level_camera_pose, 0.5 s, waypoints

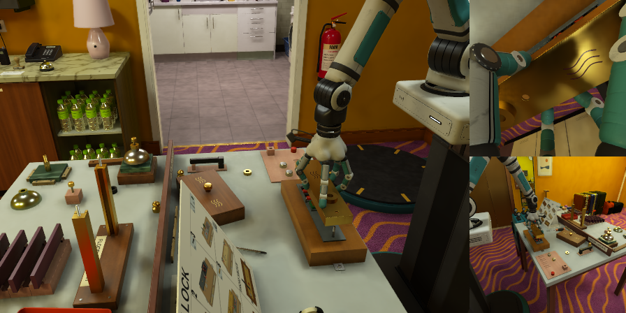R 234 540 862, 1 100 0, 99 -1 11, 68, tips 0 -43 146, 106 -36 135, 25 34 146, -25 34 146, -102 -34 138. Base. Camera 662, 0 47 88, 100 1 0
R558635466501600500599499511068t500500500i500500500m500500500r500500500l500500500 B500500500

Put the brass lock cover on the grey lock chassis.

R558640466500600500599500511054t500537482i494503505m495470489r504469488l502501501
